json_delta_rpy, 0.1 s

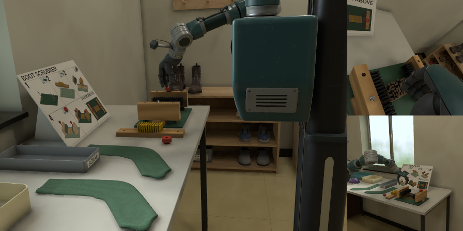R 398 -477 925, 1 1 -100, 63 -78 0, 47, tips 15 16 124, 21 78 125, 3 78 126, -12 78 122, -28 80 109. Base. Camera 72 806 1176, 22 -94 -27, -97 -22 -5

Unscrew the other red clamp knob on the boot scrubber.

{"arm": {"position": {"x": 3.2, "y": -14.6, "z": 6.6}, "rotation": {"roll": 0.0, "pitch": 0.1, "yaw": -8.1}}}
